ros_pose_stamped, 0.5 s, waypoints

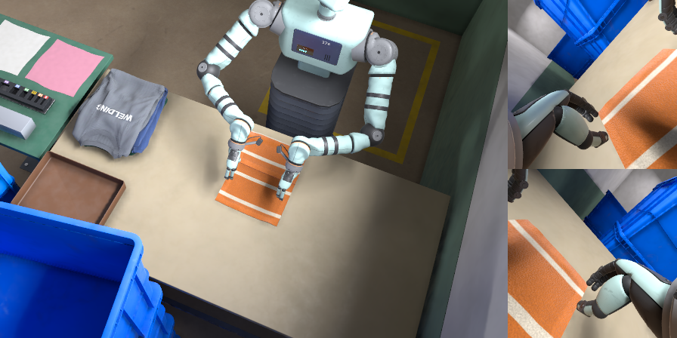R 564 -136 892, 8 0 -100, 100 -1 8, 29, tips 12 19 104, 18 60 105, 3 61 106. L 566 70 894, 8 0 -100, -100 0 -8, 29, tips 13 -19 105, 17 -60 106, 4 -60 106. Base. Camera 1431 209 2671, -45 -14 -88, -37 93 5
right_pose: {position: {x: 0.5641, y: -0.1362, z: 0.8922}, orientation: {x: 0.708, y: 0.705, z: 0.028, w: 0.027}}
right_gripper: {position: 0.0290}
right_thumb: {thumb_x: 0.0124, thumb_y: 0.0188, thumb_z: 0.1044}
right_index: {index_x: 0.0178, index_y: 0.0601, index_z: 0.1052}
right_middle: {middle_x: 0.0035, middle_y: 0.0607, middle_z: 0.1057}
left_pose: {position: {x: 0.5664, y: 0.0697, z: 0.8937}, orientation: {x: -0.706, y: 0.707, z: -0.028, w: 0.028}}
left_gripper: {position: 0.0288}
left_thumb: {thumb_x: 0.0129, thumb_y: -0.0186, thumb_z: 0.1045}
left_index: {index_x: 0.0175, index_y: -0.0598, index_z: 0.1056}
left_middle: {middle_x: 0.0037, middle_y: -0.0603, middle_z: 0.1058}
base: {forward: 0.0000, left: 0.0000, turn_left: 0.000}

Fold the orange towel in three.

right_pose: {position: {x: 0.6291, y: -0.1370, z: 0.8622}, orientation: {x: 0.709, y: 0.705, z: -0.001, w: 0.001}}
right_gripper: {position: 0.0291}
right_thumb: {thumb_x: 0.0124, thumb_y: 0.0181, thumb_z: 0.1048}
right_index: {index_x: 0.0178, index_y: 0.0598, index_z: 0.1058}
right_middle: {middle_x: 0.0034, middle_y: 0.0610, middle_z: 0.1054}
left_pose: {position: {x: 0.6360, y: 0.0708, z: 0.8637}, orientation: {x: -0.707, y: 0.707, z: -0.001, w: 0.002}}
left_thumb: {thumb_x: 0.0124, thumb_y: -0.0174, thumb_z: 0.1044}
left_middle: {middle_x: 0.0037, middle_y: -0.0602, middle_z: 0.1059}
base: {forward: -0.0005, left: 0.0001, turn_left: 0.000}
